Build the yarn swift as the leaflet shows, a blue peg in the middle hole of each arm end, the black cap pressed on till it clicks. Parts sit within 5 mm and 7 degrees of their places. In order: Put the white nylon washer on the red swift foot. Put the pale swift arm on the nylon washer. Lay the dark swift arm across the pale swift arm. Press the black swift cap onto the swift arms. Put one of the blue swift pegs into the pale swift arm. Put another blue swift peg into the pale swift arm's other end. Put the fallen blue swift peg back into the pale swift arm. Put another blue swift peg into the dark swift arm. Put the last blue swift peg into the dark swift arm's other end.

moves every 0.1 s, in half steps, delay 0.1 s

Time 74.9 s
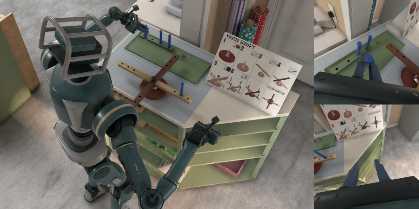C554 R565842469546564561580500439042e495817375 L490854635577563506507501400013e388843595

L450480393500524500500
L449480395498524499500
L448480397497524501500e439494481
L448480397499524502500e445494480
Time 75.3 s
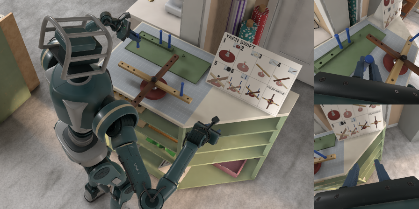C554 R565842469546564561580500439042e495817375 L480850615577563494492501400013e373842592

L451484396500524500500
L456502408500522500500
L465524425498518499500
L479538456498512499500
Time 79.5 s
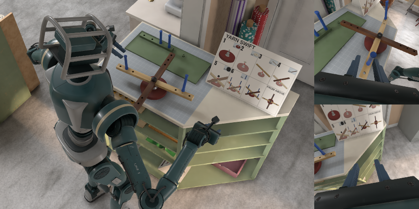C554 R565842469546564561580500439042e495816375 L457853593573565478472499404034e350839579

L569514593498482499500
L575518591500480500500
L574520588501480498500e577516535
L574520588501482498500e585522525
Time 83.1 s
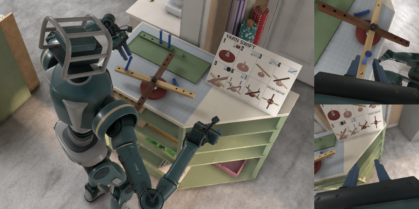C554 R565842469547564561580500439042e495817375 L465854586541585467462483409034e373834598

L505510496497500501500
L507522492496500500500
L511530488
L511532488
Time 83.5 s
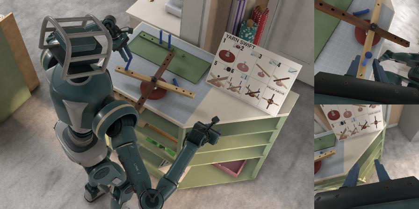C554 R565842469546564561580500439042e495817375 L466857585541584465462481410034e373836597

L510526490
L508518493
L506508497
hold
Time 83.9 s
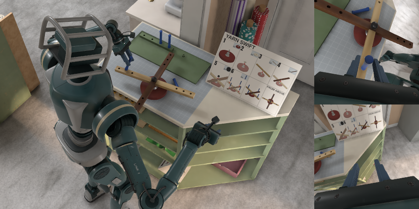C554 R565842469547564561580500439042e495817375 L468862583541584465462481410034e374838596

L500500500
L498500499499500502478
hold
L500500500
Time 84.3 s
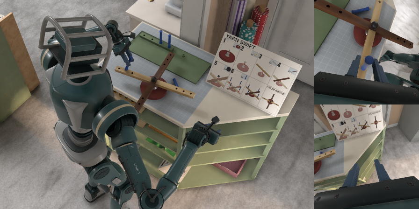C554 R565842469547564561580500439042e495817375 L468862583540584465462480410028e375838596

hold
hold
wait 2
L503494499
L504488500
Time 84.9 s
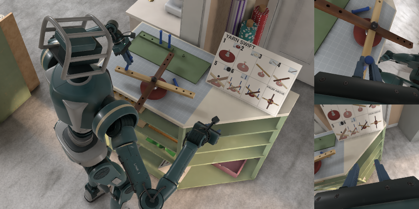C554 R565842469547564561580500439042e495817375 L468862583540584465462480410014e375838596

L506486501
L504486500501500498500
L500488500502500492500
L493492500502500485500
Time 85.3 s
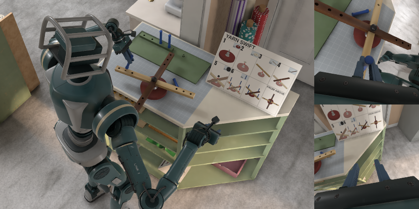C554 R565842469546564561580500439042e495817375 L469859583541584465462481410014e376838596

L485494498503500479500
L481494496504500472500e435498472
L480494495506500469500
L481494496508500470500
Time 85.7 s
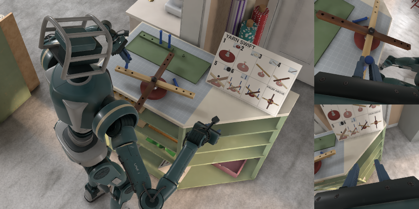C554 R565842469546564561580500439042e495817375 L466857582555577467459490409014e366837593

L485494498506500478500
L489496499502500485500
L496498500501500491500
L498500499
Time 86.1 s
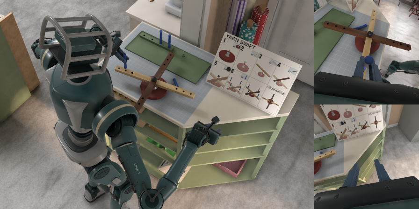C554 R565842469546564561580500439042e495817375 L463856582566568470459500409014e356837586

hold
hold
L500502500499500502500
L500504500496500502500
L500506500
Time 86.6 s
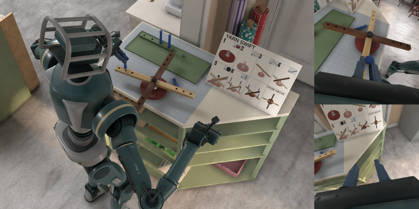C554 R565842469546564561580500439042e495817375 L463856582567568469459499409014e355838586

L500508500
L500510500
L500510500
L500510500
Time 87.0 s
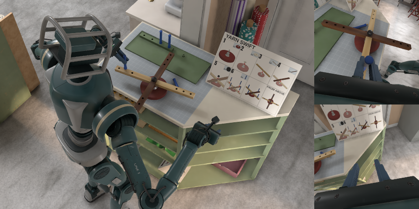C554 R565842469547564561580500439042e495817375 L463858582566568469459498409014e355838585

L500508500
hold
hold
hold
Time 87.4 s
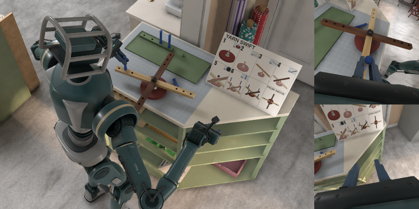C554 R565842469547564561580500439042e495817375 L463859582566568469459498409014e355838585

L497502501501500498500
L497506501499500497500
L499506502499502497500
L501504505501504498500
L504502509500508500500
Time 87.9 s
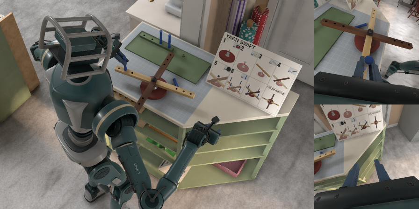C554 R565842469547564561580500439042e495817375 L463860582567567468458499409014e354839584

L506500513500510500500
L508500514500512500500
L510500515500512500500
L508500514500512500500
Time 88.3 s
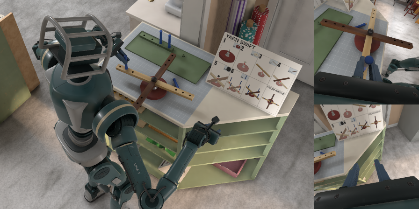C554 R565842469547564561580500439042e495817375 L464861585565567464452499412014e357839586

L508500514500510500500
L506500510500508500500
L503500506
L501500503500502500500
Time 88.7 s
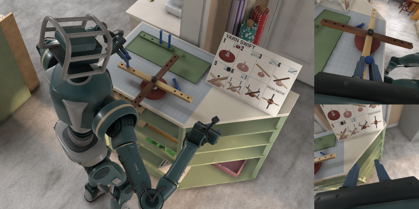C554 R565842469547564561580500439042e495817375 L466861587562567459446499416014e361839589

hold
hold
hold
L501502498
hold
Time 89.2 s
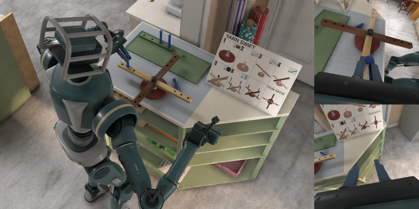C554 R565842469546564561580500439042e495817375 L466861588562567458445499417014e362839589

L501504498
L500504500
L500504500
L500504500
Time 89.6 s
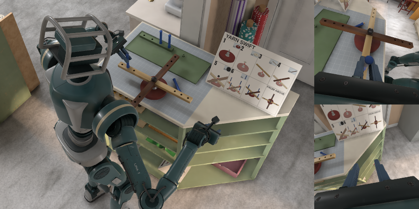C554 R565842469546564561580500439042e495817375 L466861587562567458445499417014e362839589

L500504500
hold
L500502500
L500502500
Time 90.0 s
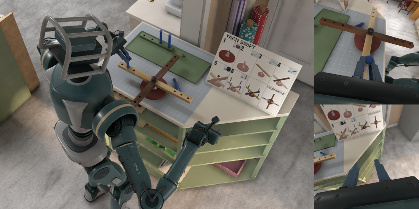C554 R565842469547564561580500439042e495817375 L466862587562567458445499417014e362840588

L500502500
L500502500
hold
hold
hold
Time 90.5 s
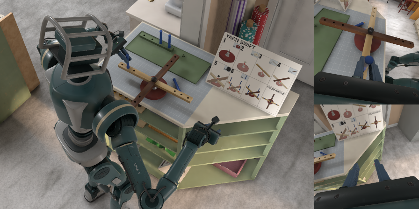C554 R565842469546564561580500439042e495817375 L466862587562567458445499417014e362840588

Re498514503
R501500498e494538510
Re493560521
Re491570527
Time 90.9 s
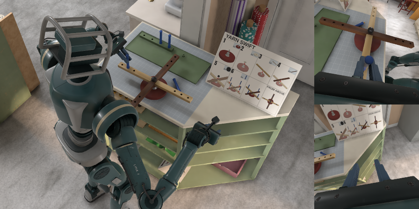C554 R565842468547564561580500439042e494820376 L466862587562567458445499417014e362840588

Re492572534
R498502499e492574542
Re493574549
R501500498e494572554
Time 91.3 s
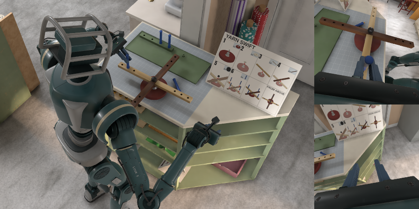C554 R565842468546564561580500440042e492835384 L466863587562567458445499417014e362840588

Re496568563
Re498566568
R500502500e499562573
Re499556578
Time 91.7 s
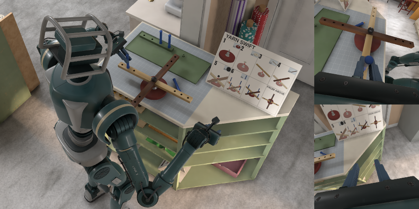C554 R565842469546564561580500440042e491850397 L466862587562567458445499417014e362840588

R499500497500502500500e501548579
R500500500e502528552
Re502510520
R500500500
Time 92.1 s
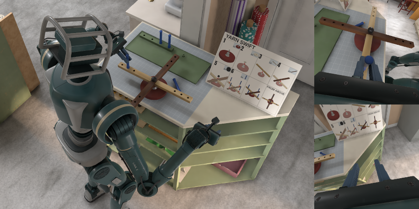C554 R565842469547564561580500439042e491860411 L466863587562567458445499417014e362840588

hold
hold
L500500500500500500524
hold
hold
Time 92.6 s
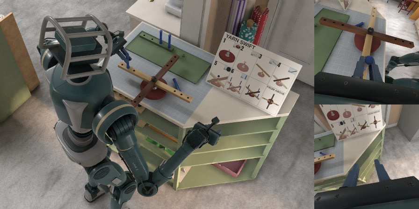C554 R565842469547564561579500439042e491860412 L466862587562567458445499417014e362840588

hold
hold
hold
L499498502
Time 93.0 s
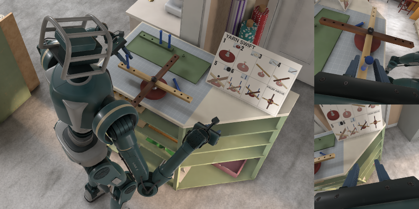C554 R565842469547564561579500439042e491860411 L466862587562567458445499417038e362840588

L488486509
L473470519
L459456527
L456446537500498500500
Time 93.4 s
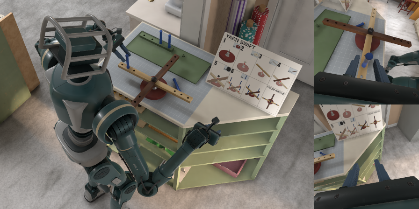C554 R565842469547564561579500439042e491860411 L463859589562567458445499416038e360838589

L471440550499492495500
L493440565494486490500
L514448568494482487500
L526456563495480485500
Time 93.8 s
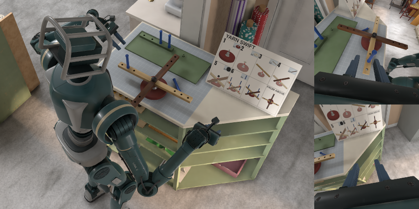C554 R565842469547564561579500439042e491860411 L458846602568563462451499413038e356832590

L525468549495482488500
L516480532496488491500
L507492516
L503498506
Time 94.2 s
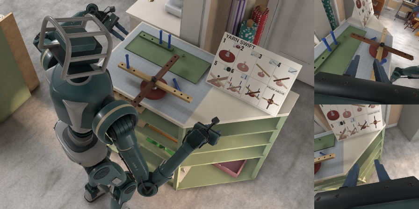C554 R565842469547564561579500439042e491860411 L462840611576556467461500408038e359832592

hold
L500500500
B500500502
B501504513
B502509530
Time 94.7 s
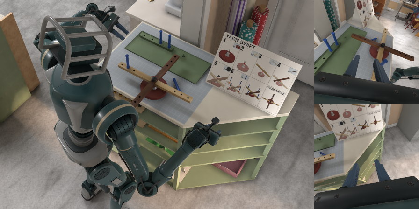C554 R565842469547564561580500439042e492860412 L462840611576556468461500408038e359832592

B502514546
B502516553
B502514549
B502510534
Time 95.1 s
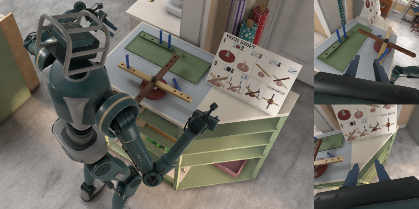C554 R563842491539564566586500449042e497860425 L444840620580556477472500404038e344832589

B501504515
hold
hold
hold
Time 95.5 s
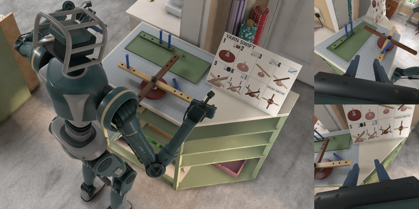C554 R561842502535564568589500455042e499860432 L434840624581556482478500402038e336832586

hold
hold
hold
hold
R500500504
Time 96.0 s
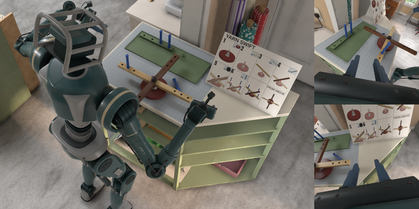C554 R561842501535564568589500454042e499860432 L435840623581556482478500402038e336832586

R498502512501496503500
R492504526502492504500
R490506538503490506500
R485508551504486509500e514504529
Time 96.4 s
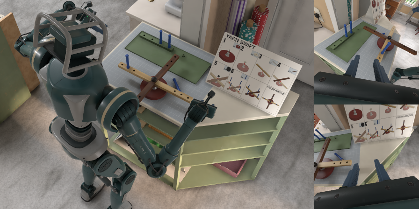C554 R560842504532564570590501457042e500860433 L435840623581556482478500402038e336832586

R479510562505482512500e518504538
R472510574505480512500e520502541
R466506584505476512500e524498543
R459504592504472514500
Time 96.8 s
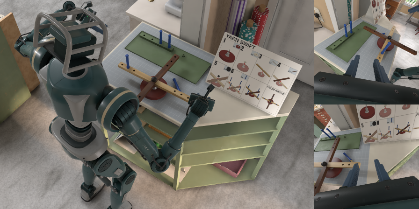C554 R557844515521564574594509467042e504860440 L435840623581556482478500402038e336833586

R452504597501470514500
R442504601499468513500
R434502603498466512500
R426500601497464510500e532480565
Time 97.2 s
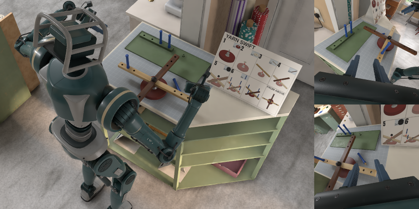C554 R545845537495564577598519490042e510859452 L435840623581556482478500402038e336832586

R422500596493462508500e536472562
R419500589490462506500e535466564
R418502582486464504500e533462567
R419506573483466502500e531456566
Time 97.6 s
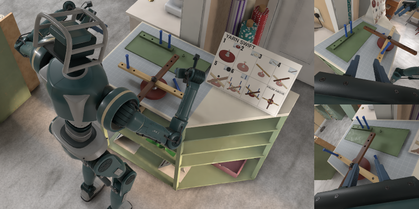C554 R529846558471567568596525515042e517853466 L435840623581556482478500402038e336832586

R424510560480466498500e530450564
R432514551478470494500e529446563
R442518541475474491500e526442559
R456520532475476488500e524438555
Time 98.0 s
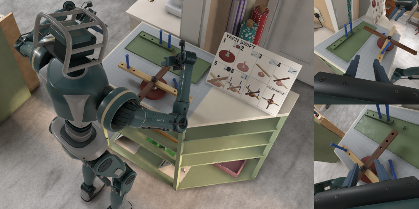C554 R513848571458577549590528533042e524843480 L435840623581556482478500402038e336832586

R471522523475480483500e520436550
R485524514474486481500e517436547
R498522508474490481500e514436540
R511518504474492481500e511434536
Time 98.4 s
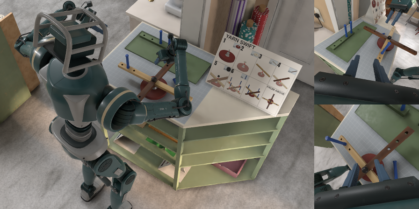C554 R506853577462589527588525541042e528829491 L435840623581556482478500402038e336832586

R522514501476496477500e509434533
R529512498479500476500e507438527
R535506495481502480500e504448521
R541502493483504481500e502454517
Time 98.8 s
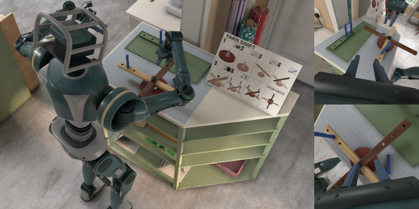C554 R510856577475596511589519541042e530815498 L435840623581556482478500402038e336832586

R542498494485504482500e500454516
R540496495489504482500e501456514
R535494495490504485500e499466509
R528494495493504489500e499476506
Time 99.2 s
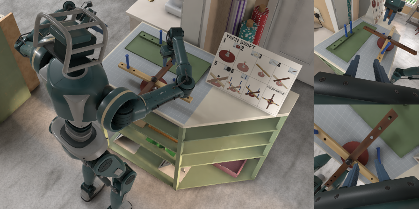C554 R518856576489599500593511536042e530806501 L435840623581556482478500402038e336832586

R523496497495504493500e500480504
R513496498497502494500
R505498499
hold
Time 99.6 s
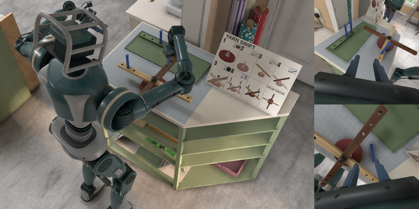C554 R524855575497600495594505533042e530801502 L435840623581556482478500402038e336833586

hold
hold
R505498499498502499500
R518494497497504494500
R528492495494504490500e498478503
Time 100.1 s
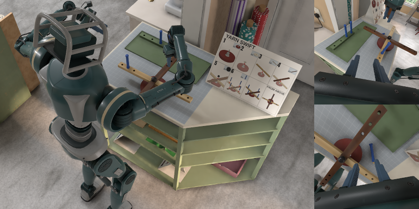C554 R525855575498600494594504533042e530801503 L434840623581556482478500402038e336833586

R523492497495502493500e498476503
R510494499
R503500499
hold
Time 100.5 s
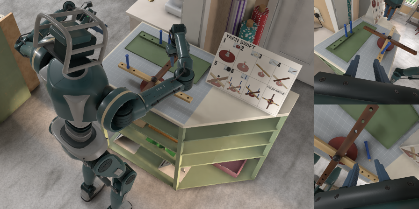C554 R529853574502600491595500531042e530798503 L434840623581556482478500402038e336833586

hold
R500522500501502498492
R501548498
R503576499500502500500
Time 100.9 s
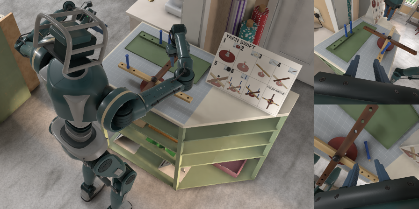C554 R529855574503600492595500530041e530798503 L434840623581556482478500402038e336833586

R503592499
R501598498500502500500
R503592499
R501572498
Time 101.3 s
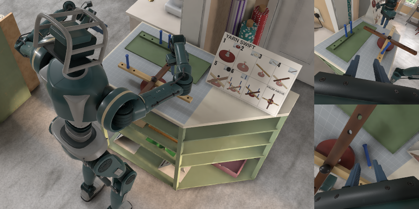C554 R530873574503600491596500529034e528807504 L435840623581556482478500402038e336833586

R500548500
R500522500
R500508500
hold
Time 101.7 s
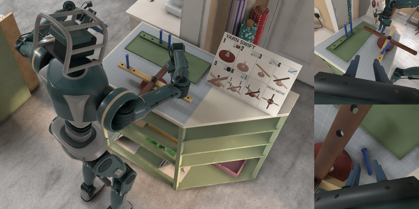C554 R530884573503600492596500529034e526813505 L435840623581556482478500402038e336833586

hold
R500512500
R500524500498500499500
R500534500
